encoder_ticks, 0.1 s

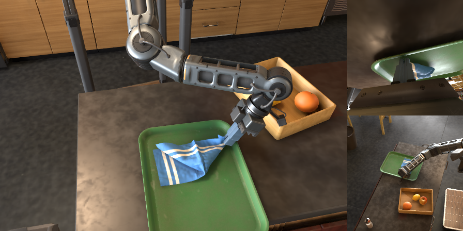R joints 18 55 -81 78 40 -114 155, 852 112 32, -4 -46 -89, 98 -19 5, 2. Torso joints 478. Camera 1357 -230 750, -65 22 -72, 31 95 0
2252,2679,1132,2932,2508,747,3810,2,478

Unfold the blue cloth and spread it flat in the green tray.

2253,2678,1132,2932,2508,747,3810,22,478
